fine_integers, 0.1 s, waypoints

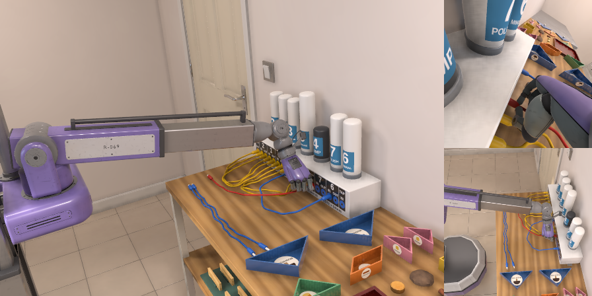R 835 -191 30, 19 14 -97, -10 -98 -16, 0, tips 15 40 104, 20 56 103, 7 32 75, -8 29 69, -17 31 60. Base. Camera 51 -1288 767, 38 84 -38, 89 -45 -11
83480,-19070,3025,-29731,1737,-2734,0,1467,3950,10428,1994,5637,10285,685,3218,7481,-792,2898,6884,-1717,3118,5988,0,0,0

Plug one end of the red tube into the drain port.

82845,-18976,3110,-29708,1261,-3161,841,1795,2727,10600,1758,6737,10555,586,3530,8552,-888,3078,7721,-1709,3092,6686,-28,15,-6
